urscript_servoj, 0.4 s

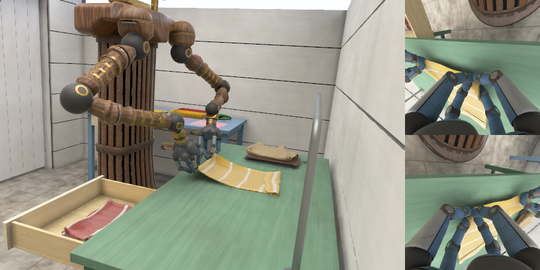R joints 90 67 -136 136 51 -49 6, 372 -163 845, 14 51 -85, 61 64 47, 7, tips 0 -15 178, 9 -2 174, 3 12 177, -12 -1 177. L joints 72 66 -139 138 30 -50 40, 362 75 846, 17 -50 -85, -66 58 -47, 5, tips 0 12 178, 8 1 176, 2 -12 177, -15 0 178. Torso joints 417. Base. Camera 928 -1515 1343, -35 91 -22, 93 37 7
servoj([1.5662, 1.1688, -2.3680, 2.3684, 0.8824, -0.8599, 0.1054]) # right
rq_move(246) # right
set_thumb([0.000, -0.015, 0.178]) # right
set_index([0.009, -0.002, 0.174]) # right
set_middle([0.003, 0.012, 0.177]) # right
set_ring([-0.012, -0.001, 0.177]) # right
servoj([1.2510, 1.1603, -2.4270, 2.4135, 0.5169, -0.8673, 0.7014]) # left
rq_move(249) # left
set_thumb([0.000, 0.012, 0.178]) # left
set_index([0.008, 0.001, 0.176]) # left
set_middle([0.002, -0.012, 0.177]) # left
set_ring([-0.015, 0.000, 0.178]) # left
set_torso([0.417])
set_base([0.000, 0.000, 0.0000])

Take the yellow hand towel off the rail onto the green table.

servoj([1.5887, 1.1647, -2.4093, 2.3705, 0.8497, -0.8493, 0.1037]) # right
rq_move(255) # right
set_thumb([0.000, -0.005, 0.172]) # right
set_index([0.000, 0.000, 0.169]) # right
set_middle([0.000, -0.002, 0.168]) # right
set_ring([0.004, 0.000, 0.168]) # right
servoj([1.2721, 1.1421, -2.4685, 2.4134, 0.4750, -0.8697, 0.7041]) # left
rq_move(255) # left
set_thumb([0.000, 0.003, 0.172]) # left
set_index([-0.002, 0.000, 0.169]) # left
set_middle([0.000, 0.002, 0.169]) # left
set_ring([0.000, 0.000, 0.169]) # left
